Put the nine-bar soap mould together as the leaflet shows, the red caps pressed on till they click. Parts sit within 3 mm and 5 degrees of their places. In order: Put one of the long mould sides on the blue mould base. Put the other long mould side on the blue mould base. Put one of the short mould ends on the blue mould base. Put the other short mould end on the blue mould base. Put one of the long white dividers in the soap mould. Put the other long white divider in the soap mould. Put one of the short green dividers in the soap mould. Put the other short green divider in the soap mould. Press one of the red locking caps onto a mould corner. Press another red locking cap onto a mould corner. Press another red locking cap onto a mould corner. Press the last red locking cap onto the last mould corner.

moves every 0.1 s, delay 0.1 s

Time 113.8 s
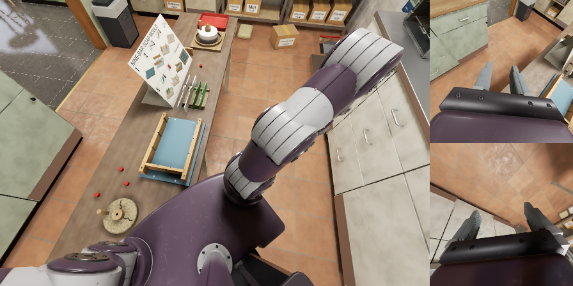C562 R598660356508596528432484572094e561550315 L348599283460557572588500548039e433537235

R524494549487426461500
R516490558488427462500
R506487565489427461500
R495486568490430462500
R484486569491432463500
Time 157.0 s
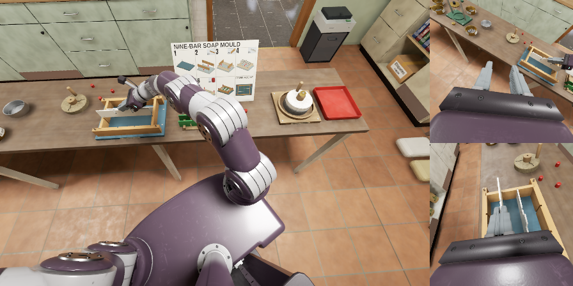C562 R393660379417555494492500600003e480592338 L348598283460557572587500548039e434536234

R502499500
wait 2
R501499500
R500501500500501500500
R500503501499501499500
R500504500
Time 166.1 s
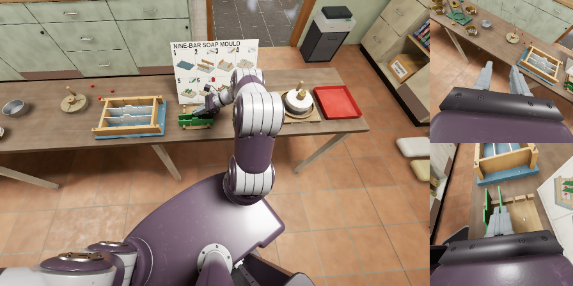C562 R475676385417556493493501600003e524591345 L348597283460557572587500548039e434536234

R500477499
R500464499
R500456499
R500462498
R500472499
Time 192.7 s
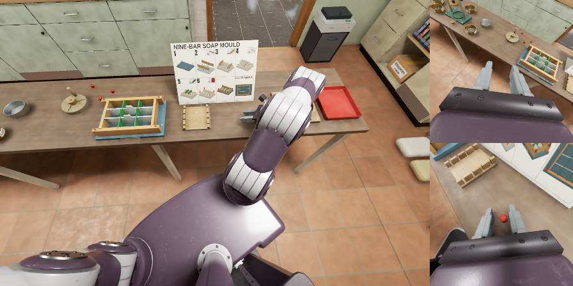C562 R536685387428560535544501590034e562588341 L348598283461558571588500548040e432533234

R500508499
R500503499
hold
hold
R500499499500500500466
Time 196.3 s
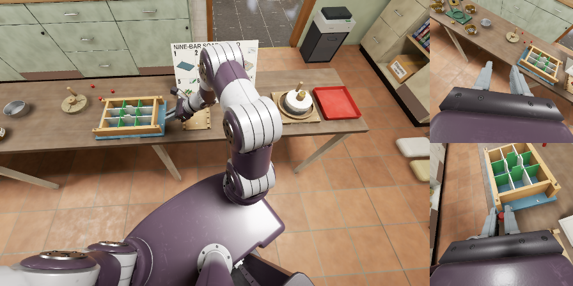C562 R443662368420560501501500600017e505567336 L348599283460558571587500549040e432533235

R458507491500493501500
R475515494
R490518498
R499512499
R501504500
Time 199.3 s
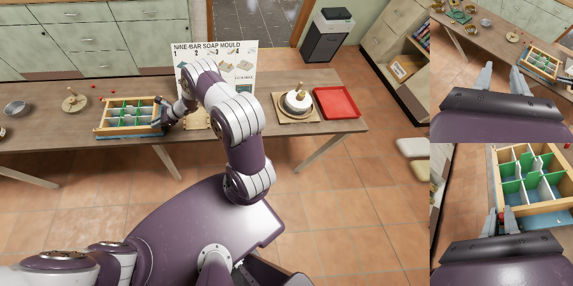C562 R428673366419559495493500600017e493580340 L348599284461558572588500548040e432533235

hold
hold
hold
hold
R502498501
R502497500
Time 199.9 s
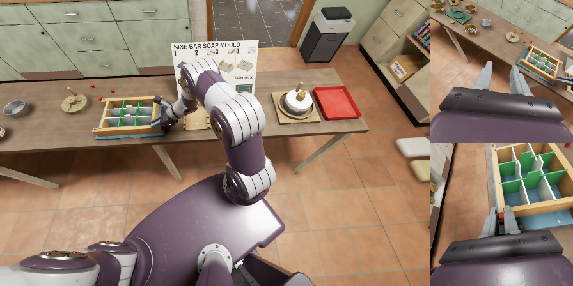C562 R428673366420559494493500600017e493579339 L348599283461558571587500548040e432533235

hold
hold
R502499499
hold
R502499499500500500500
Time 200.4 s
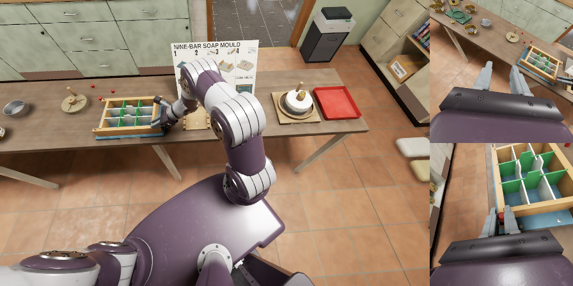C562 R428673365420560495493500600017e493579339 L348599283461558571588500548040e432533234

hold
R501499499
hold
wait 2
R501499499500500500512
hold
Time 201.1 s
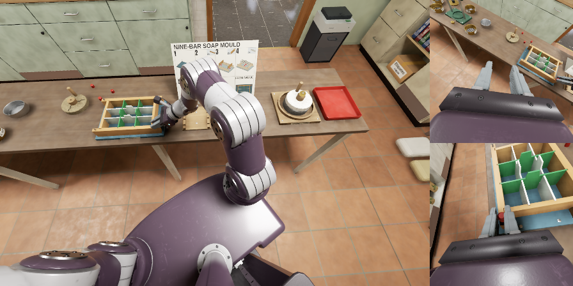C562 R428673365420560495493500600017e493579339 L348599283461558571587500548040e432533234

hold
R501499500
hold
R501491500
R502478500
R502470498500496500500
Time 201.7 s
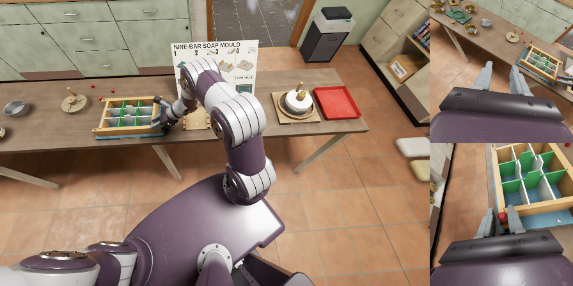C562 R428672365420560495494500600029e493578338 L348599283461558571587500548040e432533234

R502468496500489500503
R502476493500482501500
R502487491500475501500
R504495489500472501500
R506498489499471500500
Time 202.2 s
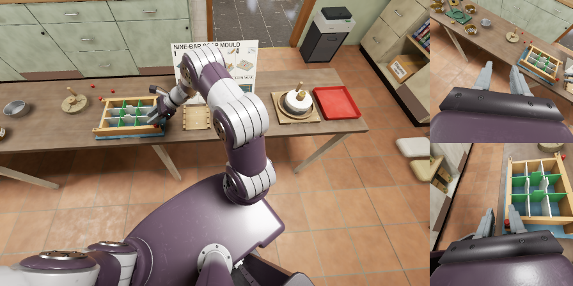C562 R428659363423559475469499595032e495571340 L348598283461558572587500548040e432533235

R507498488499470500500
R506498489499471501503
R506499491499472501500
R507499491499473501500
R506499493499477501500
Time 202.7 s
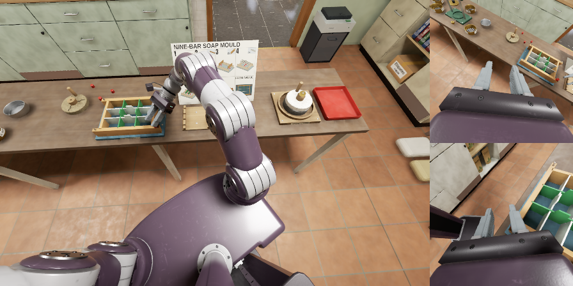C562 R431658358443558442428500570035e490582347 L348598283461558571587500548040e432533234

R504499494499484500500
R503499496500491500500
R502499498500496501500
R501499499
hold
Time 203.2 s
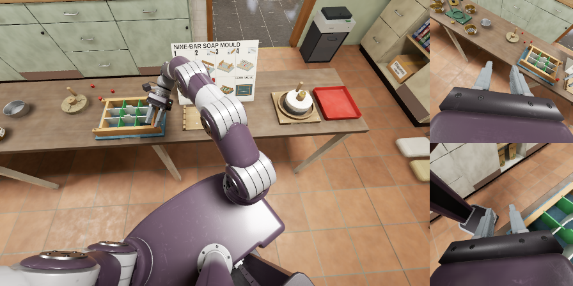C562 R433658355464557426410500544035e486589349 L348599283461558571587500548040e432533234

hold
hold
B502503498
B506508495
B511514492
B515519490
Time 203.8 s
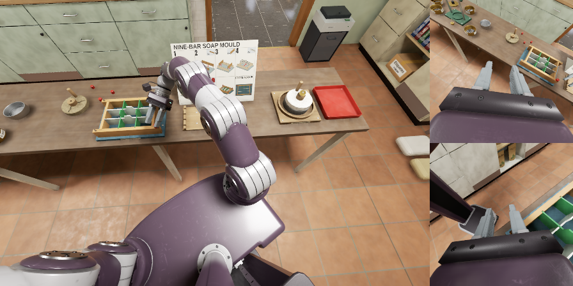C562 R433658356464557426410500544035e485589349 L348598283460558571587500548040e432533234

B519524487
B523528483
B527533480
B530537479
B534541476
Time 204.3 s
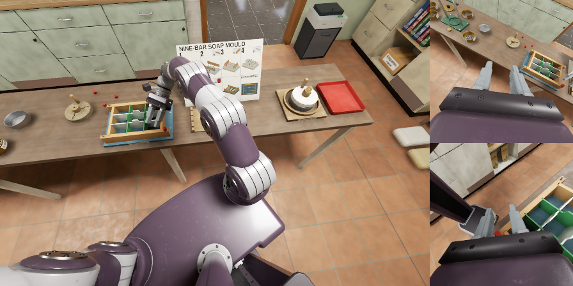C562 R433658356464557426410500544035e485589349 L348598283461558571587500548040e432533235

B537544474
B540549472
B541550471
B543552470
B545554469
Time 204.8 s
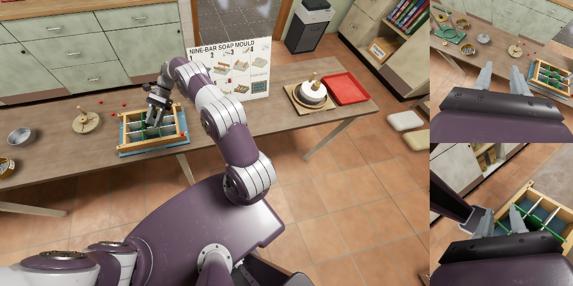C562 R433658356464557426410500544035e488589349 L348599283461558571587500548040e436533234

B546556467
B545555467
B546556468
B546555468
B546555468
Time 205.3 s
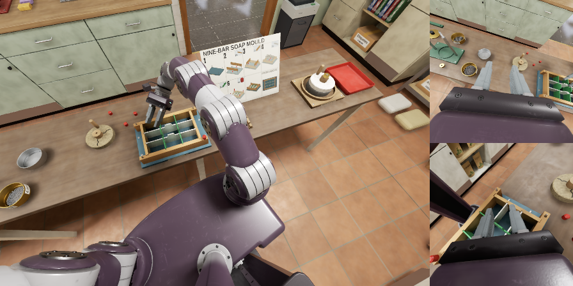C562 R433658356464557426410500544035e488589349 L348599283461558571588500548040e436533234

B545554468
B543552470
B540549472
B538547473
B535543475
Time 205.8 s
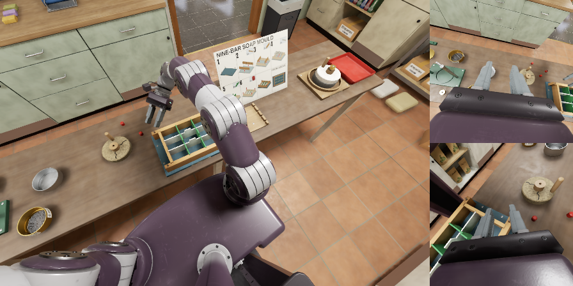C562 R434658355464557426410500544035e488589349 L348599283461558571588500548040e436533234

B532539477
B529535479
B525531482
B521526485
B517521488
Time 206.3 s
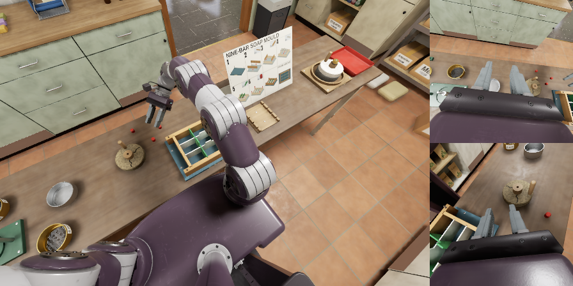C562 R434658355464557426410500544035e488589349 L348599283461558571588500548040e435533234

B513516491
B509512493
B505506496
hold
hold
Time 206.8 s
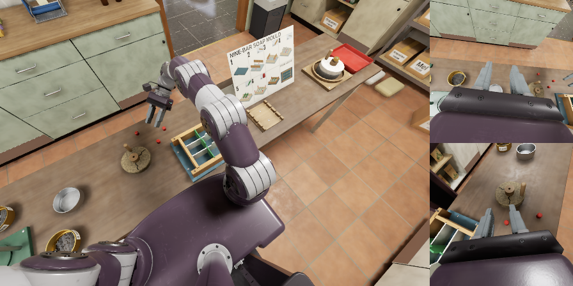C562 R434658355464557426410500544035e486589349 L348599283461558571588500548040e433533234

hold
hold
hold
R500510500
R501521500
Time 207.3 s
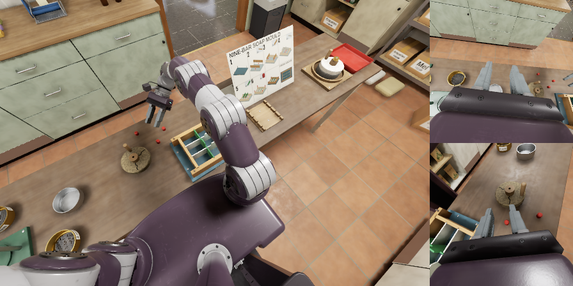C562 R433659356464557426410500544035e486589349 L348599283461558571587500548040e432533234

R502533499
R502540500
R502535500
R501523500
R501512499
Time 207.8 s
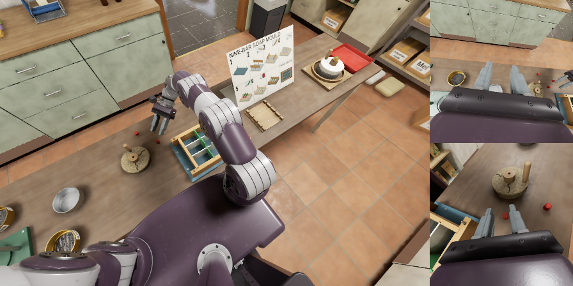C562 R434676356464557426410500543035e484603351 L348599283461558571587500548040e432533234

hold
hold
hold
hold
R496507494500500499500
R492514488
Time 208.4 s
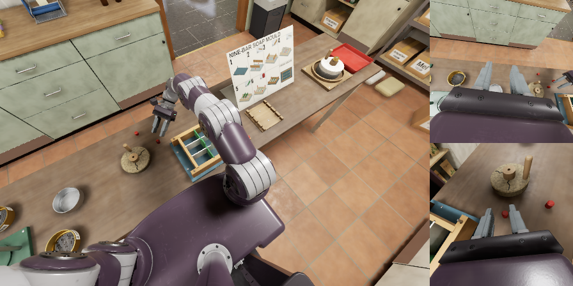C562 R433679355464557426410500544035e484605351 L348599283461558571587500548040e432533234

R492517487
R494518491
R498517495
R500514498
R501508499
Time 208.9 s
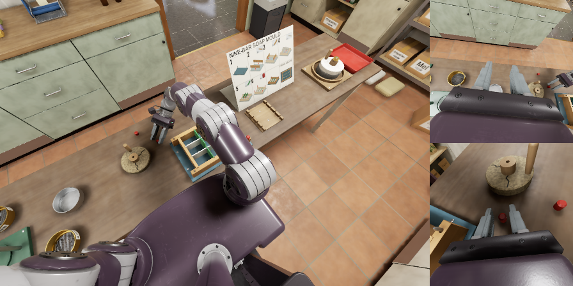C562 R430688351465557426410501543035e481612350 L348599283461558571587500548040e432533234

R501503499
hold
R501500500500500500465
hold
hold
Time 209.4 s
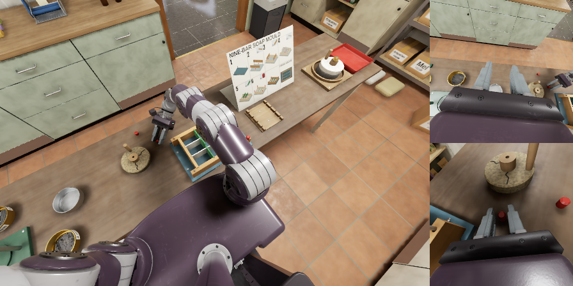C562 R430690351465557426410501543029e481614350 L348599283461558571587500548040e432533234

R501499499
R501498499
R501492499
R501484499
R500475499
R501471499
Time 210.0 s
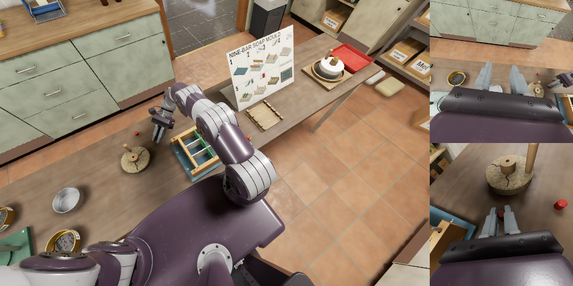C562 R430687351464557426410501544017e481611349 L348599283461558571587500548040e432533234

R501475499
R501482500
R501490500
hold
hold
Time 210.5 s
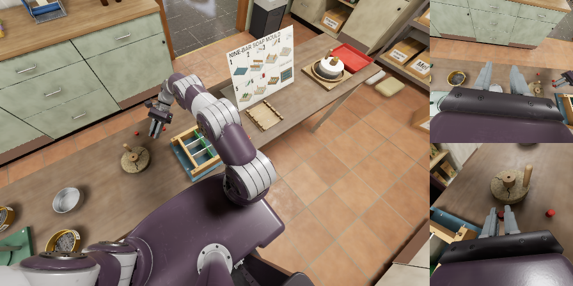C562 R430676351465557426410501544017e482601349 L348599283461558571587500548040e432533235

hold
R509497503500505500500
R519495508500511500500
R531493513500517500500
R540491518500522500500
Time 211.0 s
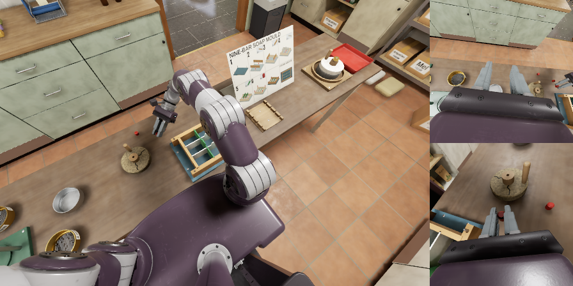C562 R435675353456557430416501554017e486597350 L348599283461558572588500548040e432533234

R544490520500525500500
R544490520500526500500
R544490520500527500500
R543491520500526499500
R545490521500525499500
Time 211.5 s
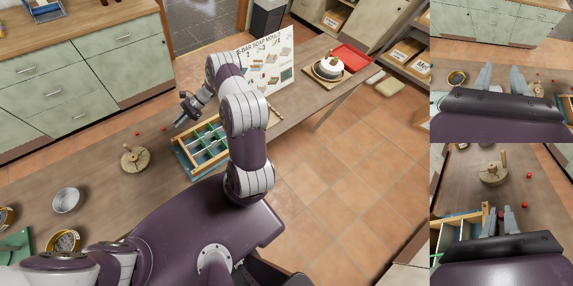C562 R458670364428557459451500587017e507582350 L348598283461558572588500548040e432533234

R547490521500524500500
R550490522500524500500
R552489523500525500500
R553489524500526500500
R553489523501526499500
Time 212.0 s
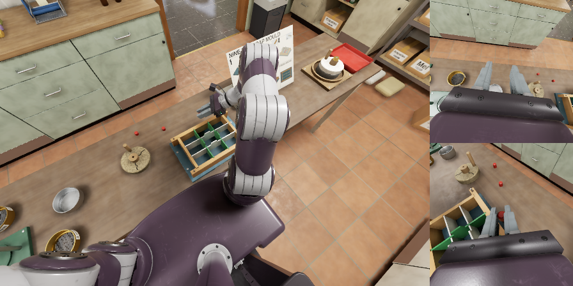C562 R484665376417556496496500600017e528573345 L348598283461558571588500548040e432533234

R553490523501527499500
R550492522500526500500
R541500519500522500500
R530511514500516500500
R517517508
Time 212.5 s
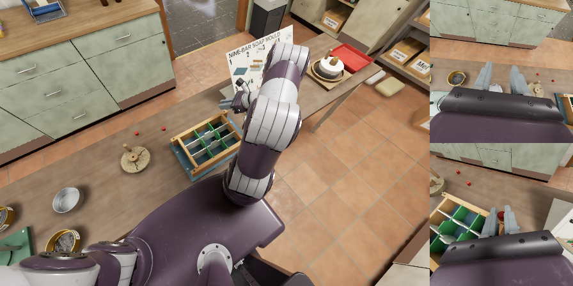C562 R507662387423557530537500593017e542569338 L348598283461558572588500548040e432533235

R507517503501503499500
R502511501
R500504500
R500500500500500500500
hold
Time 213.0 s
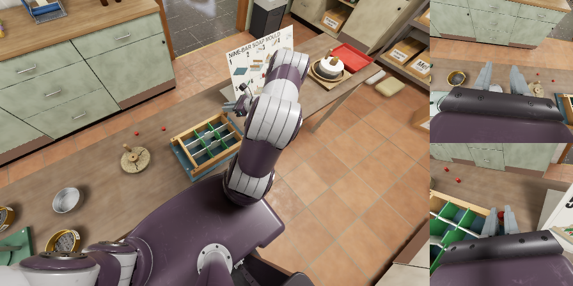C562 R512669389426557536544499590017e545574340 L348598283461558571588500548040e432533235

hold
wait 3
R499499499
hold
hold
hold
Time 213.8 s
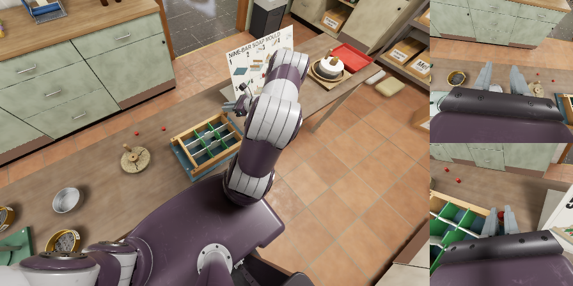C562 R512669389426557536544500590017e545574340 L348598283461558571587500548040e432533235

R499499499
R498499499499500500500
R497499499
R496499499
R497501499
R499502499
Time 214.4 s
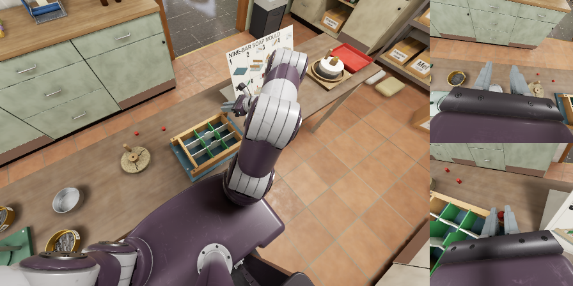C562 R510669389426557536544500590017e544574340 L348598283461558571587500548040e432533235

R500504499
R500504499499500500500
R500504499
R500504499500500500500
R500504499
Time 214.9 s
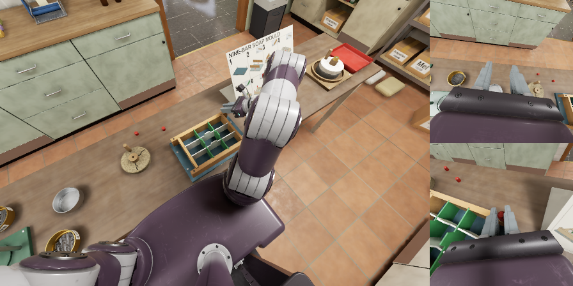C562 R510671389426557535544501590017e544575341 L348598283461558571588500548040e432533235

R500505499
R500505499
R500504499
R500505499
R500507499
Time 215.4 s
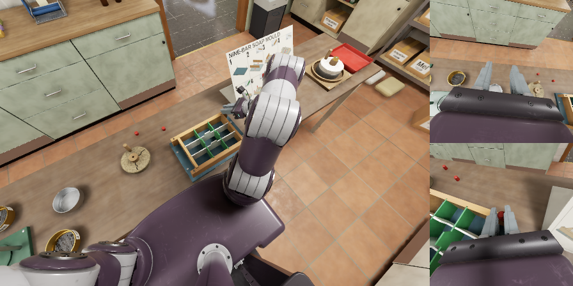C562 R510673389426557536544501590017e545578342 L348598283461558572588500548040e432533235

R499509499
R500500500
R500500500499500499500
hold
hold
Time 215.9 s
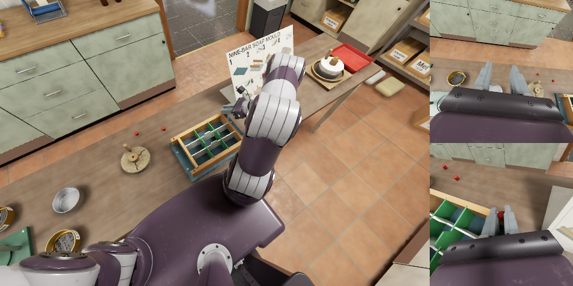C562 R511673389426557536544501590017e545577342 L348598283461558571587500548040e432533234

hold
hold
R499498499
R499497499
hold
hold
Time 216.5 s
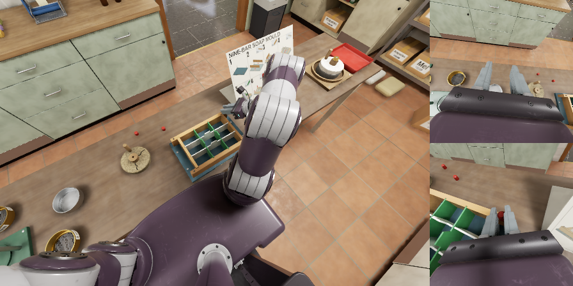C562 R510673389426557536544500590017e544577341 L348598283461558571587500548040e432533234

hold
R500499499500500500500
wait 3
R500499499500500500500
hold
hold
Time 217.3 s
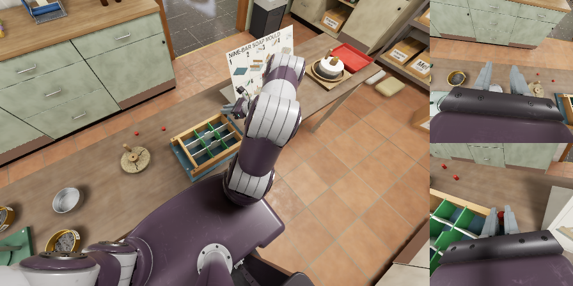C562 R510674389426557536544500590017e544577341 L348598283461558571587500548040e432533234

hold
R500499499500500500512 L505507506500504500500
R500497499 L510515515500508500500
R499486499499500501500 L515524525500513500500
R499473500 L520531533500517500497
R500458501500502500500 L523536538501519500500
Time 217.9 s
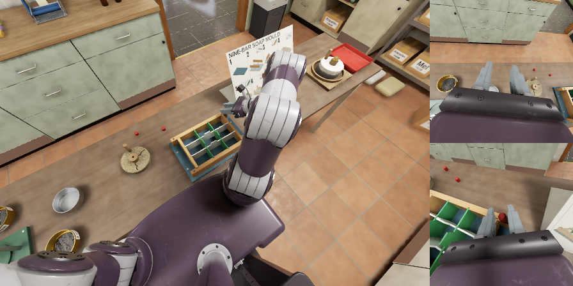C562 R510670389426557536544501590029e544575341 L353606292471558576594500535040e427534236

R501446502500504500507 L525537538501520500500
R502440503500507501500 L525537537501521500500
R503438505500510501504 L526537538501521500500
R504438506500511500500 L526537537501520500500
R504438506500510500500 L526537537501520500497
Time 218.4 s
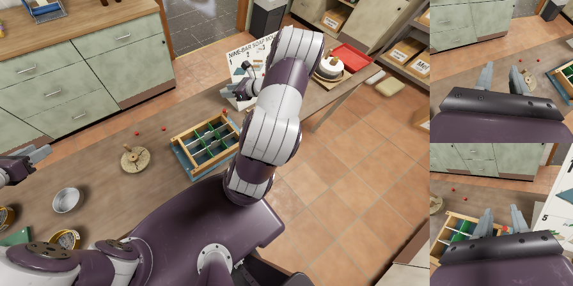C562 R511643391431557544554501584040e539555327 L365625311499558582600500502037e412543246

R504437506500511501500 L526537537501520500500
R504438506500512501500 L525537537501520500500
R504440505500512500500e486473467 L525537536501520500500e487520519
R504444505500511500500 L525537536501520500500
R504457504500509500500 L526537536501521500500
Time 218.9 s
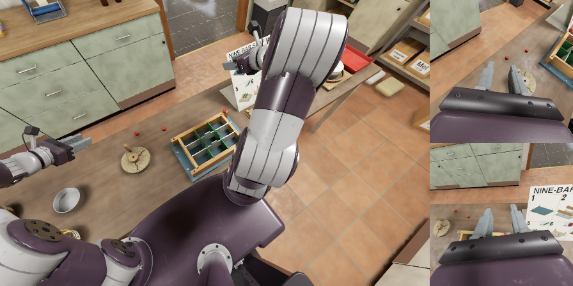C562 R514608395444558559573501569040e531539307 L380648334532557576592500461034e400560263

R503471503500506500500 L526539536501521500500
R502485501 L525537536501520500500
R502494500 L525537535501519500500
R501498499 L523535534501518500500
L521532531501517500500
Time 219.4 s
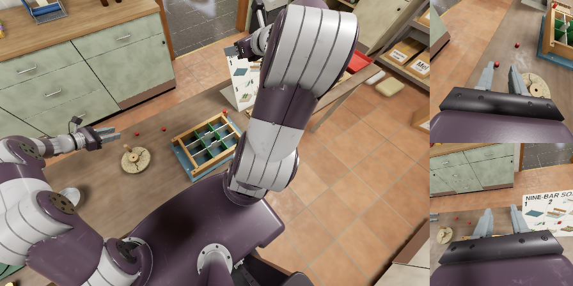C562 R515598396448558563578501563040e528534299 L393668351557556560572499431034e394586282

L517525523501513500500
L511516515501508501500
L505507507
L502502502500501500500
hold
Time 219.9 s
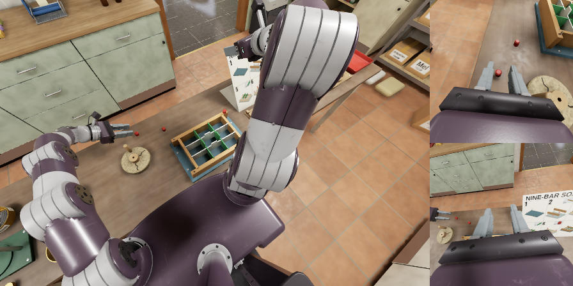C562 R515598396448558563577501563040e528534299 L400680362569556546556500417034e396606292

hold
hold
hold
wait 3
L501498499
R501499498
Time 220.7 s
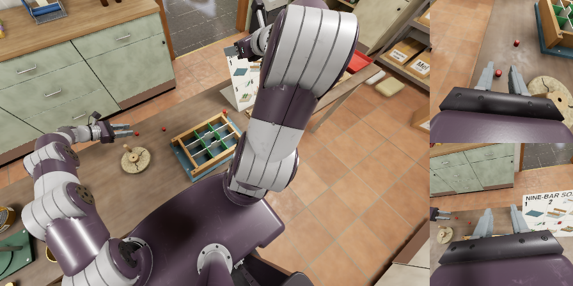C562 R515598396448558563577501563040e528534299 L400680362569556546556499417034e396607292

hold
hold
R500499499
L501500499
L505507503
L509514506
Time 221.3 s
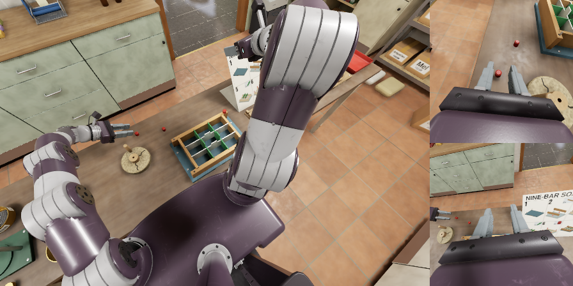C562 R515598396448558563577501563040e528534299 L400680362569556546556499417034e396607292

L509518506
L506518504
L504517502
L502513500
L500507499
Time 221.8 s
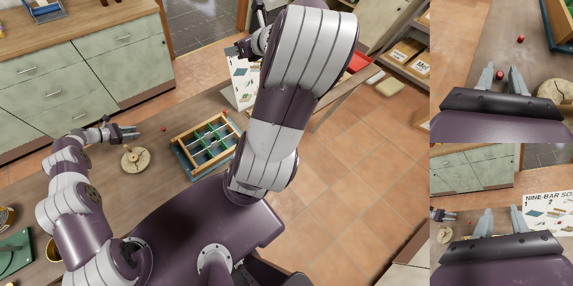C562 R515598396448558563577501563040e528534299 L404690365569556546556499417034e398616294

L500503499
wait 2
L500498499500500500466
hold
L500499499
hold
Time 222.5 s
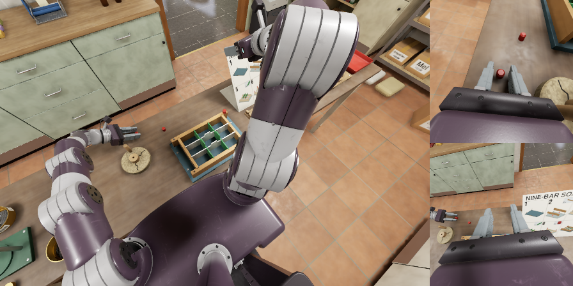C562 R515598396448558563577501563040e528534299 L404691365569556546556499417034e398619294

hold
hold
L500498499
L500492499
L501484499
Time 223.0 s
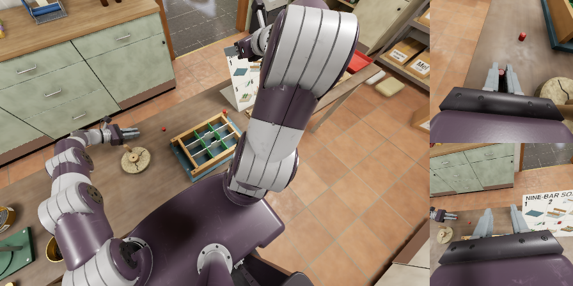C562 R515598396448558563577501563040e528534299 L404691365569556546556499417016e398619294

L501476498
L501471498
L500475499
L500481499
L500490499500500500500
